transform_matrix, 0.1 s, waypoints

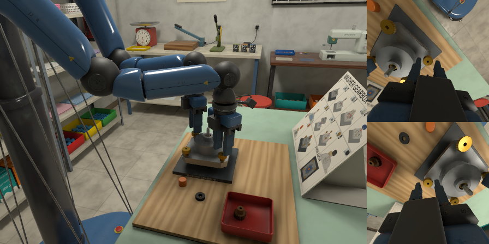R 597 -90 953, 0 0 -100, -64 77 0, 34. L 503 44 952, 0 0 -100, -41 91 0, 35. Base. Camera 577 -752 1367, -13 89 -44, 99 13 -3
right matrix: -0.768 -0.641 0.002 0.597 -0.641 0.768 -0.001 -0.090 -0.001 -0.002 -1.000 0.953; gripper: 0.034
left matrix: -0.912 -0.411 -0.001 0.503 -0.411 0.912 -0.003 0.044 0.002 -0.002 -1.000 0.952; gripper: 0.035
base: 0.000 0.000 0.000

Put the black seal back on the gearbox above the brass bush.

right matrix: -0.438 -0.899 0.002 0.596 -0.899 0.438 0.000 -0.092 -0.001 -0.002 -1.000 0.961; gripper: 0.044
left matrix: -0.640 -0.769 0.000 0.503 -0.769 0.640 -0.003 0.044 0.002 -0.002 -1.000 0.962
base: 0.000 0.001 0.000
